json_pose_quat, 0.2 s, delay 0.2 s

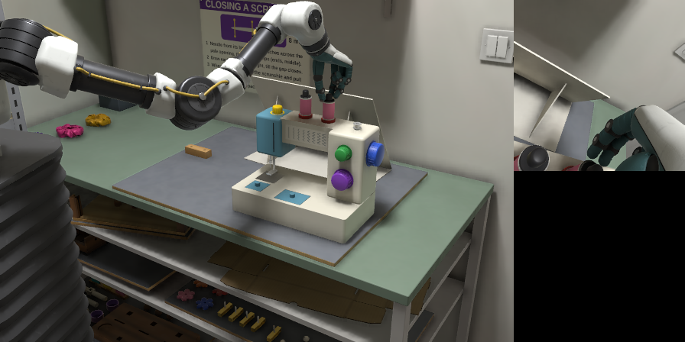R 523 -632 1128, -1 0 -100, 87 -49 -1, 23, tips 15 27 125, 24 65 126, 6 66 125, -10 40 66, -21 39 60. Base. Camera -835 -962 1570, 85 33 -42, 35 -94 -2
{"arm": {"position": [0.523, -0.632, 1.128], "rotation": [0.003, -0.864, -0.504, 0.003], "gripper": 0.023, "thumb": [0.015, 0.027, 0.125], "index": [0.024, 0.065, 0.126], "middle": [0.006, 0.066, 0.125], "ring": [-0.010, 0.040, 0.066], "little": [-0.021, 0.039, 0.060]}, "base": [0.000, 0.000, 0.000]}

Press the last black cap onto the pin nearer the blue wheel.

{"arm": {"position": [0.524, -0.632, 1.136], "thumb": [0.015, 0.028, 0.125], "index": [0.024, 0.066, 0.126], "middle": [0.007, 0.066, 0.125], "ring": [-0.010, 0.041, 0.066], "little": [-0.021, 0.039, 0.059]}}
